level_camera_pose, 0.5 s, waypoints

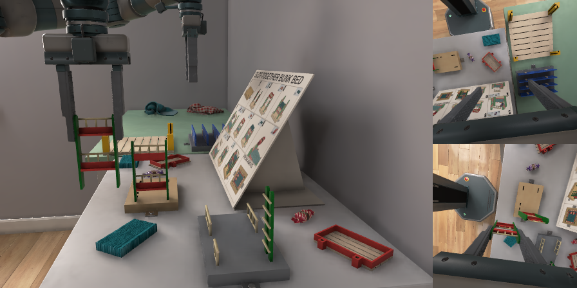R -212 119 580, 0 100 -1, 99 0 14, 67. L -74 40 1014, 0 100 0, -13 0 99, 128. Base. Camera 1085, 0 23 97, 100 0 0
R447530395500600499599500514067 L481510504500600500487500599128 B500500500

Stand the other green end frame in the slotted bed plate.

R453529423500600500599500515061
